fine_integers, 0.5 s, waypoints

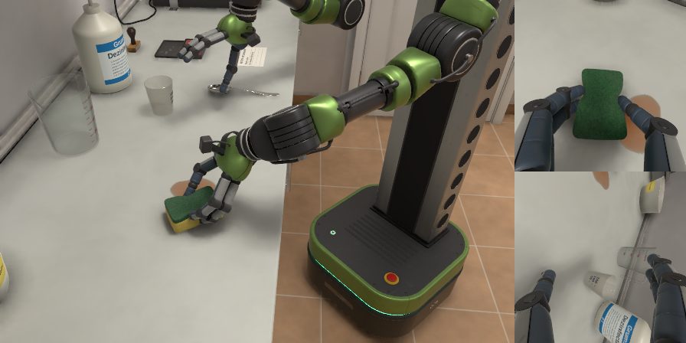R 582 -221 120, 77 0 -63, 63 0 77, 126, tips 0 -75 146, 12 74 147, -12 74 147. L 794 44 29, 68 -18 -71, -26 -97 0, 46, tips 0 32 146, 12 -30 147, -12 -32 147. Camera 1089 597 617, -48 -60 -64, -78 63 -1
58155,-22108,12003,16948,16934,7990,12610,0,-7488,14558,1152,7368,14672,-1151,7368,14672,79401,4431,2933,27932,-3648,11494,4603,0,3198,14617,1152,-3026,14701,-1152,-3205,14683

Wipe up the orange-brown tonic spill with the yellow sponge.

58170,-22079,12000,16945,16936,7987,12610,0,-7483,14560,1151,7360,14675,-1151,7360,14675,78360,393,2671,27939,-3645,11483,3052,0,2741,14485,1152,-2751,14638,-1151,-2843,14615
